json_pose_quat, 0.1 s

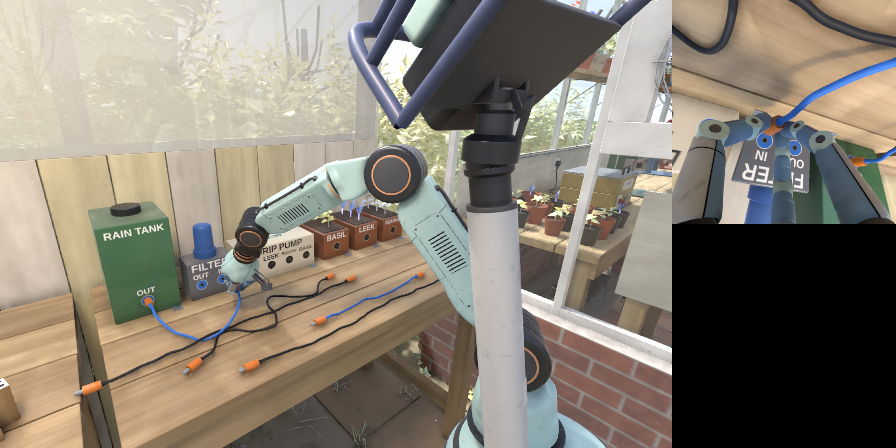R 622 148 58, 54 -5 -84, 30 95 14, 7, tips 0 -24 145, 1 2 147, -7 2 150. Base. Camera -129 603 527, 61 -72 -32, -76 -65 1
{"arm": {"position": [0.622, 0.148, 0.058], "rotation": [0.284, 0.163, 0.944, 0.023], "gripper": 0.007, "thumb": [0.000, -0.024, 0.145], "index": [0.001, 0.002, 0.147], "middle": [-0.007, 0.002, 0.150]}, "base": [0.000, 0.000, 0.000]}

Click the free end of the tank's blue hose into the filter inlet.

{"arm": {"position": [0.643, 0.144, 0.042], "rotation": [0.305, 0.115, 0.945, 0.032], "gripper": 0.051, "thumb": [0.000, 0.010, 0.124], "index": [-0.038, -0.023, 0.097], "middle": [0.040, -0.023, 0.093]}}
